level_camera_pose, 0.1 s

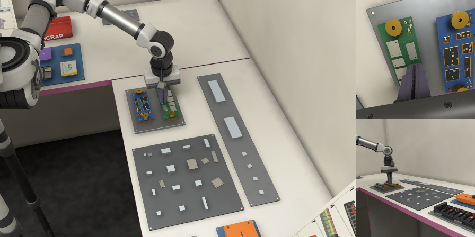R -56 983 1024, 0 100 0, -97 0 -24, 2. Base. Camera 1018, 0 73 69, 100 0 0
R486746506500600500403500476002 B500500500

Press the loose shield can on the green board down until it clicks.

R486746506500600500403500476000
